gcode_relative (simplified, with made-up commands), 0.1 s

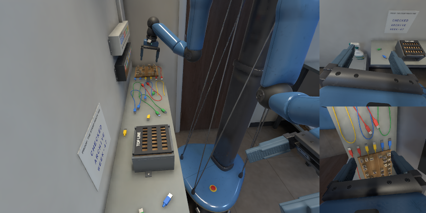R 243 -507 161, 18 -6 -98, 92 -35 19, 94. L 402 456 292, 84 -33 -42, -43 -89 -16, 94. Base. Camera 620 515 552, -32 -74 -59, -91 42 -3

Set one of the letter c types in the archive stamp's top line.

T1 G91 G1 X-7.5 Y-18.5 Z2.6 A-0.8 B-0.7 C-0.1 S94.0
